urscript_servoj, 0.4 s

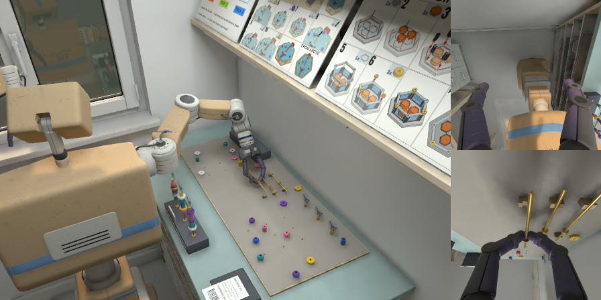R joints 97 29 101 82 62 39 -116, 92 -660 53, -58 1 -81, -2 -100 1, 0, tips 0 -8 145, 0 9 146. L joints 157 -8 -143 77 -36 75 -89, 398 98 320, 0 0 -100, 0 -100 0, 126, tips 0 75 146, 0 -74 147. Torso joints 474. Base. Camera -953 -87 1001, 77 -32 -56, -42 -91 -5
servoj([1.6933, 0.5145, 1.7616, 1.4269, 1.0776, 0.6873, -2.0292]) # right
rq_move(255) # right
set_thumb([0.000, -0.008, 0.145]) # right
set_index([0.000, 0.009, 0.146]) # right
servoj([2.7375, -0.1410, -2.4995, 1.3474, -0.6370, 1.3162, -1.5524]) # left
rq_move(0) # left
set_thumb([0.000, 0.075, 0.146]) # left
set_index([0.000, -0.074, 0.147]) # left
set_torso([0.474])
set_base([0.000, 0.000, 0.0000])

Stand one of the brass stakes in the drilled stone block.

servoj([1.9928, 0.6262, 1.8018, 1.2600, 1.0899, 0.8024, -1.8725]) # right
set_thumb([0.000, -0.002, 0.143]) # right
set_index([0.000, 0.000, 0.142]) # right
servoj([2.7362, -0.1397, -2.4980, 1.3497, -0.6373, 1.3130, -1.5515]) # left
set_base([0.000, 0.000, 0.0007])
